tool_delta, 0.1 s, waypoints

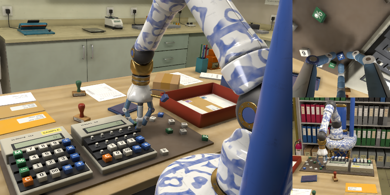R -3 449 909, -1 100 0, -82 -1 -57, 32, tips 0 -24 147, 21 12 147, -20 11 146. Base. Camera 487, 2 36 93, 100 -6 0

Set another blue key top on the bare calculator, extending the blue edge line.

R500500509500499500496t500503500i497499500m502499500 B500500500
